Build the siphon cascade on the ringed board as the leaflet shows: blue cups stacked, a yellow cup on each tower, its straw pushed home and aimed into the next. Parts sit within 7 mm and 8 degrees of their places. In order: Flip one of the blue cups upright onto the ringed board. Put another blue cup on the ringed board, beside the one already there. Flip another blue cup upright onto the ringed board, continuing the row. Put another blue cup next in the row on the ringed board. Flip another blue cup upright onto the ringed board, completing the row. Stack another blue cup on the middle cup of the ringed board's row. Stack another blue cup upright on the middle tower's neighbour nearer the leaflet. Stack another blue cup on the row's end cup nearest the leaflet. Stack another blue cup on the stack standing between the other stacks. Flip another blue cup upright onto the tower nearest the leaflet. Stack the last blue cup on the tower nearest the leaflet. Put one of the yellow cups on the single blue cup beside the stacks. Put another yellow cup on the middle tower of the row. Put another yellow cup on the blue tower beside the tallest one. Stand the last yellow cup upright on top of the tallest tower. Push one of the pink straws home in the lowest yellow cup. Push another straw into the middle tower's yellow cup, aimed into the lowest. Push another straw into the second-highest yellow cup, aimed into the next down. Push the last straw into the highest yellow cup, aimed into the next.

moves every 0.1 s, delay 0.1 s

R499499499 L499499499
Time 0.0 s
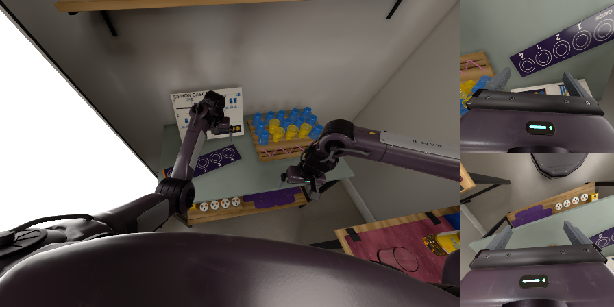C556 R560645306500600500400500509110e617550268 L482646369500600500400500509110e457606285

B500498503
B501493511
B503486522
B505480532
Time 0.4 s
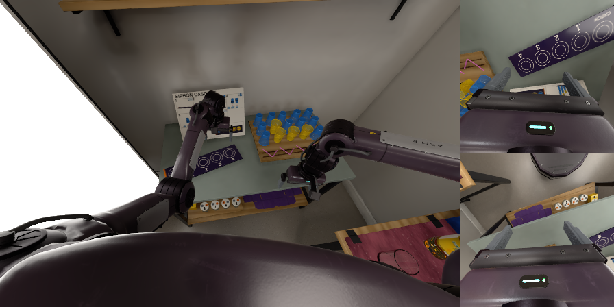C556 R561644307500600500400500509110e618550267 L482646369500600500400500509110e458606285

B506473542
B507468551
B508463559
B510459565
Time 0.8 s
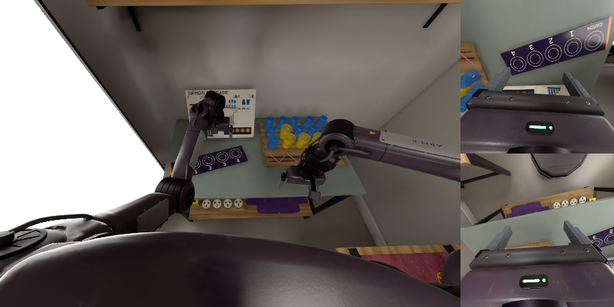C556 R560645307500600500400500509110e616550265 L482646370500600500400500509110e457606286

B511456571
B512454575
B512452577
B512451578
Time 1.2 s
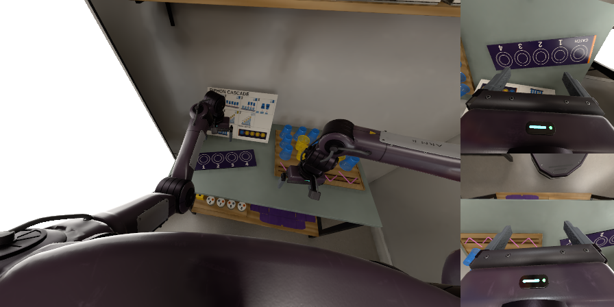C556 R560645307500600500400500509110e616550264 L482646370500600500400500509110e457606286

B512451577
B512453575
B512456571
B511459567
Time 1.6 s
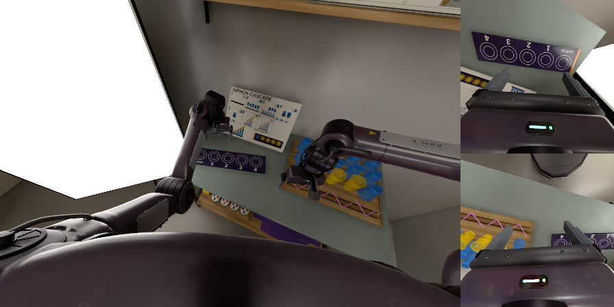C555 R560645307500600500400500509110e615550265 L482646370500600500400500509110e456606286

B509463560
B507467552
B506473543
B504479534
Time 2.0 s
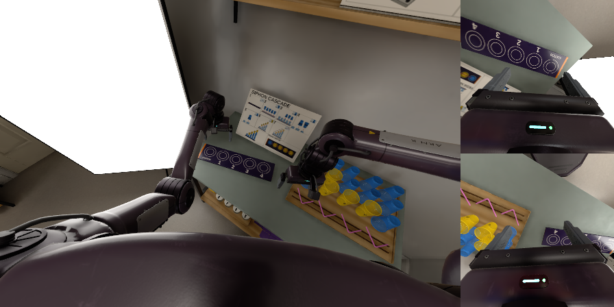C556 R560645306500600500400500509110e616550265 L482646369500600500400500509110e456606285

B503485524
B502492513
hold
hold
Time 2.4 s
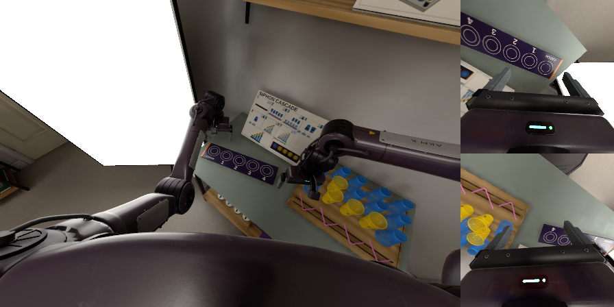C556 R560645306500600500400500509110e616550268 L481646369500600500400500509110e456606285

hold
hold
hold
hold
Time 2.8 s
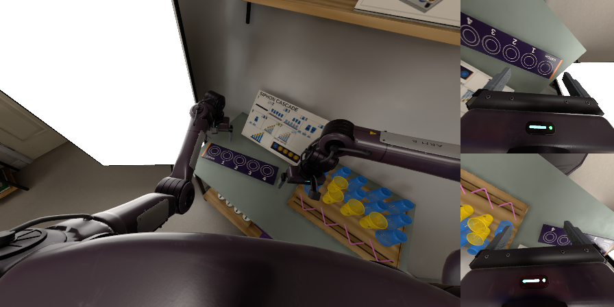C556 R560645307500600500400500509110e617550268 L482646369500600500400500509110e457606285

hold
hold
hold
L498499499
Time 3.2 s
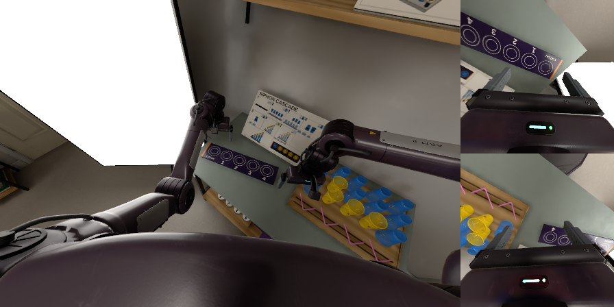C556 R560645306500600500400500509110e617550268 L482646369500600500400500509110e457606285

L496496502502502501500
L492491509506505504500
L487486515510509507500
L483480520513513509500
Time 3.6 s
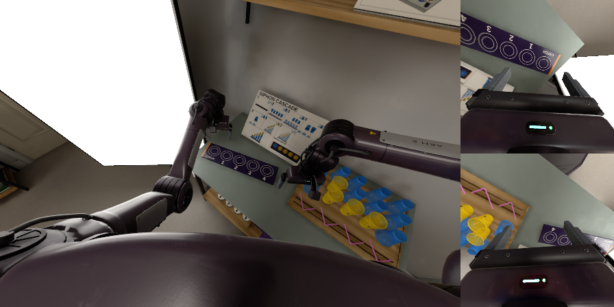C556 R560645306500600500400500509110e617550268 L480643372496600506401495514110e456606285

L483470526516520512500
L486455535520529516500
L492442539522537521500
L497436535521542527500e465478521
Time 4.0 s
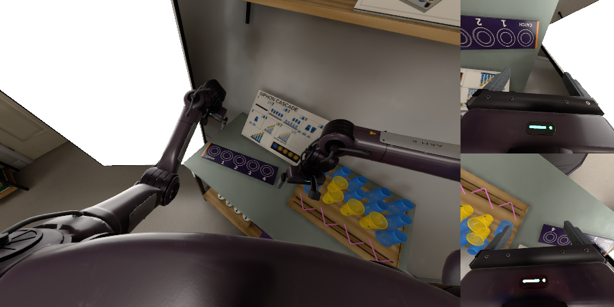C556 R560645306500600500400500509110e617550268 L474627386483591537416467544110e446604290

L501439527518545532500e463476519
L504447518515545536500e462472517
L504458510511544539500
L501472501507541541500
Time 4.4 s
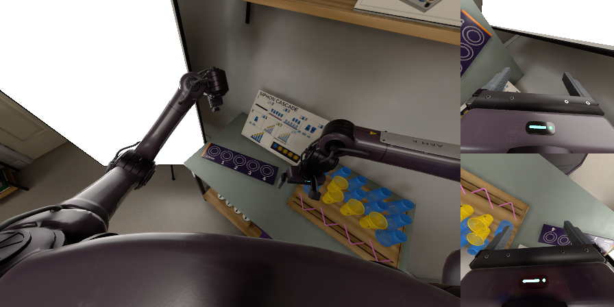C556 R560645306500600500400500509110e617550267 L475602397480567572486426565110e429594298

L496486495503538542500
L491498491499534540500
L486506488496529538500
L482512486495524534500
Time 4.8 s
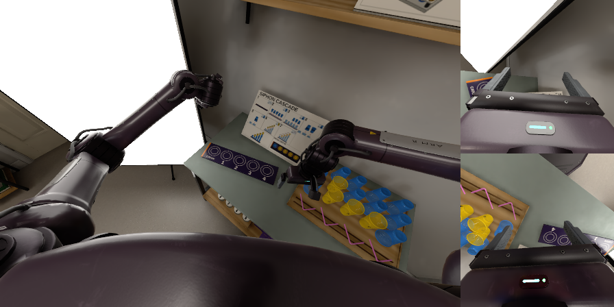C556 R560645306500600500400500509110e617550268 L473598395486554583565442548110e413580302

L480515485494520528500
L481514486493516522500
L484511489494511517500e489487498
L489507493497506511500
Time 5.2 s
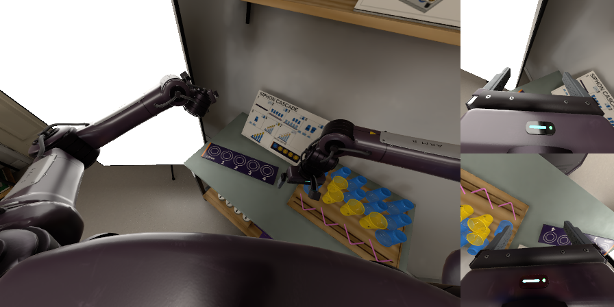C556 R560645306500600500400500509110e618550268 L465605390488556582593478529110e402572299

L495503496
L499500498499501501500
hold
hold
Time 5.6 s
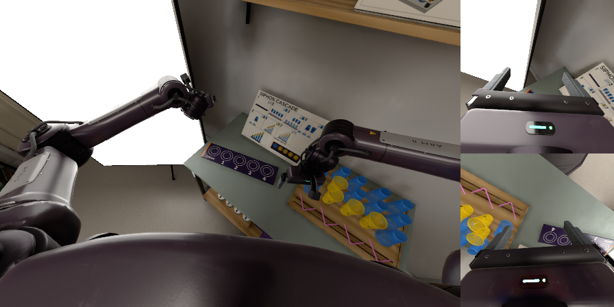C556 R560645307500600500400500509110e617550268 L463606389487557581596486525110e400569299

hold
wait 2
L499499497
hold
hold
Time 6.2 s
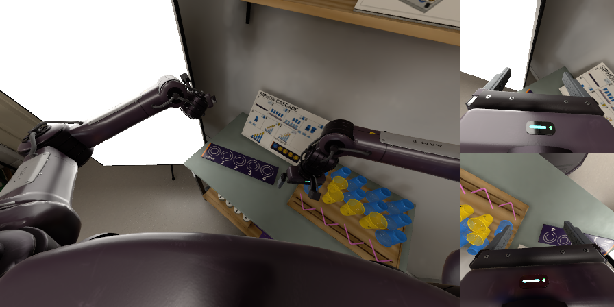C556 R560645306500600500400500509110e617550268 L463606388487557581596486525110e400569299

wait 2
R499500502501499500500
R499500505502497501500e498506501
R498501509503495501500e500508500
R498501513504493501500e499509501
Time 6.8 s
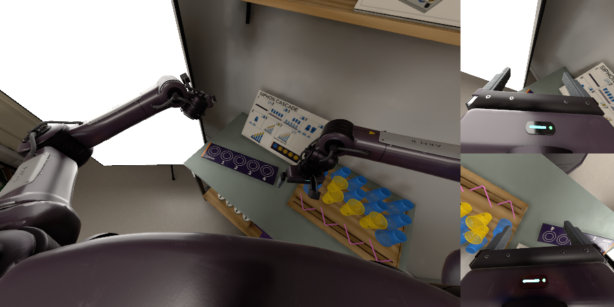C556 R560645308499600501400499507110e618551267 L463606388487557581596486525110e400569299

R499501517505492501500e499512500
R500502520506491501500e499514499 L500498499
R502503522507489501500e500515497
R505503524508488500500e500518495
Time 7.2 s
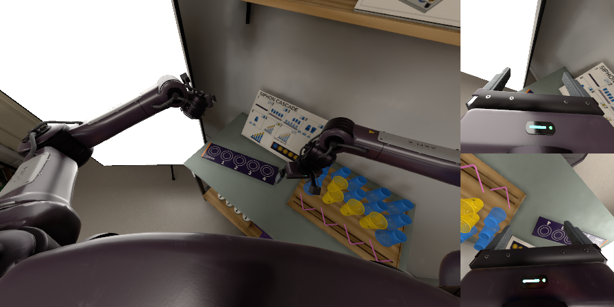C556 R560646315497600508400498495110e618556267 L463606388487557581596486525110e400569299

R510503526509488498500e501519493
R516505526509488496500e500521492
R522506525508488495500e501520490
R529506523507489493500e501520488
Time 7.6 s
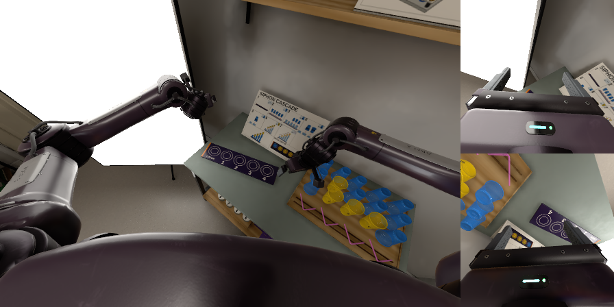C556 R564648327497598520403502476110e618564263 L463606388487557581596486525110e400569299

R536507520506489491500e500521487
R543509515505489489500e500520485
R550510510503490488500e501518483
R557511503501491486500e500517482
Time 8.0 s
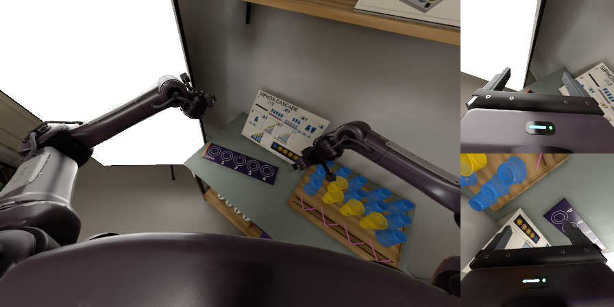C556 R580652336506596528410517461110e619573257 L463606388487557581596486525110e400569299

R562512496499492485500e500516481
R564512488496492484500e500514481
R566512481493492484500e500513481
R568510475491493484500e500510481
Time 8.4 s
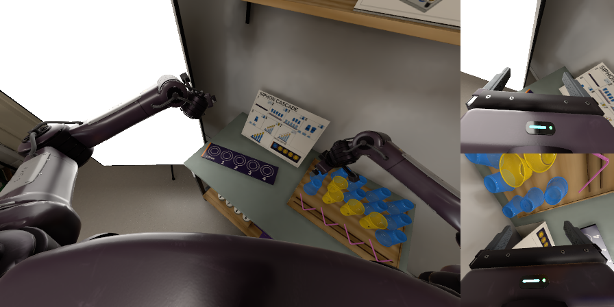C556 R607657335523594527421534449110e619579247 L463606388487557581596486525110e400569299

R566508469489494485500e500509481
R563506465488494486500e499508482
R558505462487495487500e499506484
R553502460486496489500e499504486
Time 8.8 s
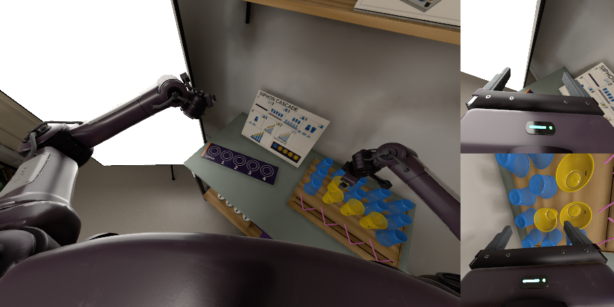C556 R637661323541590515436540435110e620582238 L463606388487557581596486525110e400569299

R546500461487496490500e499504487
R540498464488497492500e500502489
R534497468489498493500e499502492
R527496472490498494500e499502493
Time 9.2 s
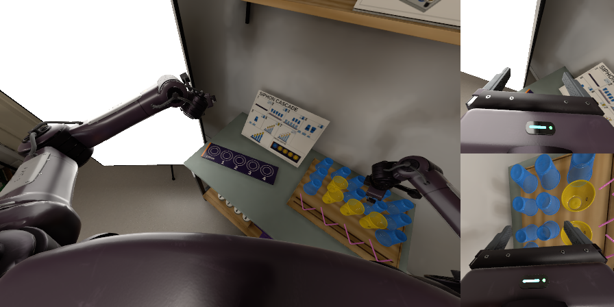C556 R658662306553585500445534424110e620582231 L463606388487557581596486525110e400569299

R520497477492499496500e499503495
R514496484495499498500e499502498
R506498490497500499500
R501498495
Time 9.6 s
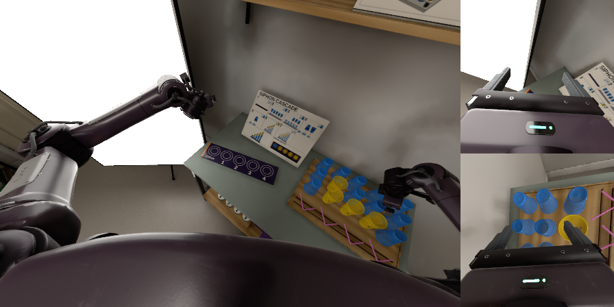C556 R668661297558581492449528419110e620582228 L463606389487557581596486525110e400569299

hold
hold
R499499499
R500499499500500499460
R505501500500498499460
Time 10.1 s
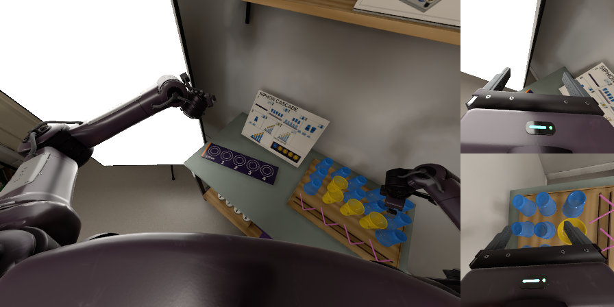C556 R669661296558581491449527418110e620582228 L463606389487557581596486525110e400569299

R513504502499496500460
R525507505496492500500
R535509508494486499500
R542509508491478498465
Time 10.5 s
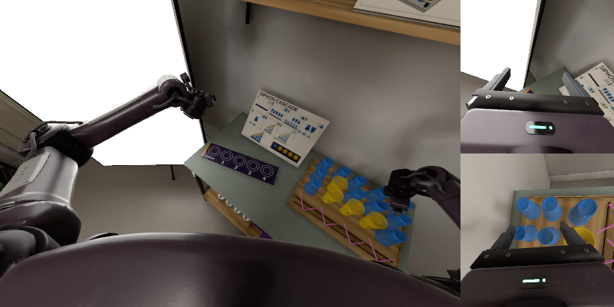C556 R678664298559580492457523413088e621581230 L463606389487557581596486525110e400569299

R544509506489472497500
R537507502487469496500
R527505498486470495500
R514506498491479496500
